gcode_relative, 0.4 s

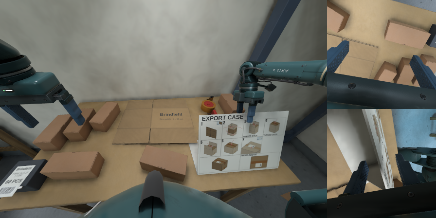R 434 -396 245, -48 0 -88, -88 0 48, 50. L 326 259 390, 0 0 -100, 0 100 0, 110. Base. Head -4 41. Camera 113 -6 599, 75 -5 -66, -7 -100 0

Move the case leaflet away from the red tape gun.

T1 G91 G1 X0.4 Y-0.1 Z0.0 A0.0 B0.0 C0.0 S1.0
